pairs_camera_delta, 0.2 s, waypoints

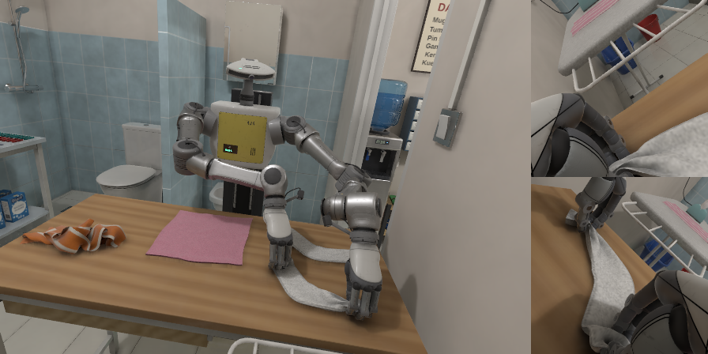R 39 237 790, -10 94 34, 16 35 -92, 0, tips 19 48 130, 24 64 133, 6 65 133, -11 66 131. L 201 302 661, -9 94 34, 6 -33 94, 10, tips 17 -41 132, 24 -66 134, 6 -68 134, -11 -66 131. Base. Camera 1322, 10 -94 -34

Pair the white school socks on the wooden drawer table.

R: position x=+0 y=+0 z=+1 rotation rx=+0.1 ry=+0.0 rz=+0.0 thumb thumb_x=-1 thumb_y=+8 thumb_z=-3 index index_x=+0 index_y=-6 index_z=-2 middle middle_x=+0 middle_y=-3 middle_z=+0 ring ring_x=+0 ring_y=-2 ring_z=+0 | L: position x=+0 y=+0 z=+0 grip=-10 thumb thumb_x=+1 thumb_y=-14 thumb_z=-5 index index_x=+0 index_y=+8 index_z=-2 middle middle_x=+0 middle_y=+5 middle_z=-1 ring ring_x=+0 ring_y=+1 ring_z=+0 | base forward=+0 left=+0 turn_left=+0.0
